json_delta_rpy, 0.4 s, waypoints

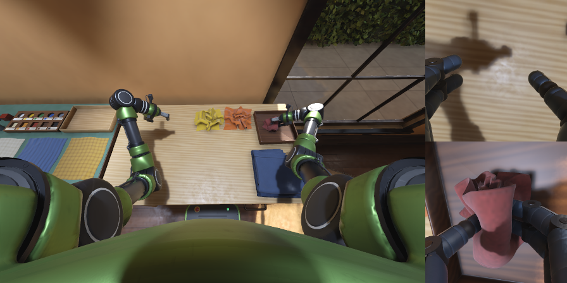R 639 -409 854, 27 28 -92, 0 -96 -29, 15, tips 0 -17 144, 12 16 145, -12 16 146. L 584 297 981, 31 0 -95, 0 -100 0, 71, tips 0 44 146, 12 -44 147, -12 -44 147. Base. Head 0 62. Camera 99 -1 1625, 47 0 -88, 0 -100 0

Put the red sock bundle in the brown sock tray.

{"right": {"position": {"x": 0.0, "y": -22.1, "z": -15.2}, "rotation": {"roll": 3.2, "pitch": 0.1, "yaw": 0.1}, "grip": 0.00, "thumb": {"thumb_x": 0.0, "thumb_y": 11.0, "thumb_z": -4.0}, "index": {"index_x": 0.0, "index_y": -7.3, "index_z": -2.5}, "middle": {"middle_x": 0.0, "middle_y": -7.5, "middle_z": -2.3}}, "left": {"position": {"x": 0.0, "y": 0.0, "z": -0.1}, "rotation": {"roll": -0.1, "pitch": 0.0, "yaw": 0.0}, "thumb": {"thumb_x": 0.0, "thumb_y": 0.3, "thumb_z": 0.0}, "index": {"index_x": 0.0, "index_y": -0.4, "index_z": 0.0}, "middle": {"middle_x": 0.0, "middle_y": -0.4, "middle_z": 0.0}}, "base": {"forward": 0.0, "left": 0.1, "turn_left": 0.0}}
